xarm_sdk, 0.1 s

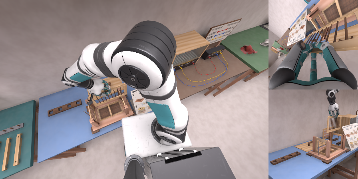R 365 282 401, 11 -45 -88, 98 22 1, 15, tips 0 -9 145, 11 -3 147, 10 16 147, -9 17 146, -10 -2 149. Base. Camera 6 175 1004, 49 -10 -87, -19 -98 0
arm.set_servo_cartesian([365.0, 282.4, 400.9, 179.2, 27.8, 102.0])
arm.set_gripper_position(80)
arm.move_thumb(0.0, -8.7, 145.3)
arm.move_index(11.1, -2.8, 147.4)
arm.move_middle(9.5, 16.0, 146.8)
arm.move_ring(-9.3, 16.5, 146.5)
arm.move_little(-10.0, -2.1, 149.4)
base.move(0.0, 0.0, 0.0)

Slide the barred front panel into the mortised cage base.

arm.set_servo_cartesian([318.6, 302.9, 392.8, 179.6, 27.7, 102.3])
arm.set_gripper_position(0)
arm.move_thumb(0.0, -5.7, 144.0)
arm.move_index(7.0, 1.2, 144.7)
arm.move_middle(7.2, 10.4, 144.2)
arm.move_ring(-8.5, 10.6, 143.8)
arm.move_little(-4.5, 2.9, 146.0)
base.move(0.0, 0.1, 0.0)
